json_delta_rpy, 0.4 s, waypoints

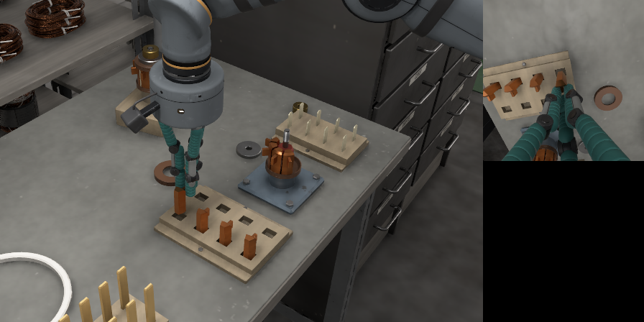R 655 255 67, 0 0 -100, 91 42 0, 6. Camera 247 849 689, 37 -69 -62, -86 -50 4

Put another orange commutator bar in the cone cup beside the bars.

{"arm": {"position": {"x": 1.2, "y": -49.2, "z": 34.2}, "rotation": {"roll": 0.0, "pitch": 0.2, "yaw": 10.3}, "grip": 0.00}}
